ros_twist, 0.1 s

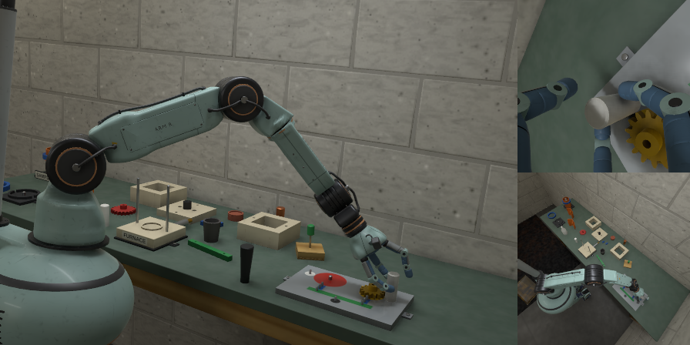R 459 -576 69, 13 -68 -72, -13 71 -69, 44, tips 0 -38 147, 24 11 147, -24 12 147. Base. Camera -798 -892 606, 84 49 -23, 51 -86 7

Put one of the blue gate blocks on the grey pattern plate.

twist: {linear: {x: -0.001, y: 0.006, z: 0.080}, angular: {x: 0.00, y: 0.00, z: 0.00}}
gripper: {position: 0.053}
thumb: {thumb_x: 0.000, thumb_y: 0.028, thumb_z: 0.000}
index: {index_x: -0.011, index_y: 0.000, index_z: -0.002}
middle: {middle_x: 0.011, middle_y: 0.001, middle_z: -0.005}
cmd_vel: {linear: {x: 0.000, y: 0.000}, angular: {z: 0.00}}
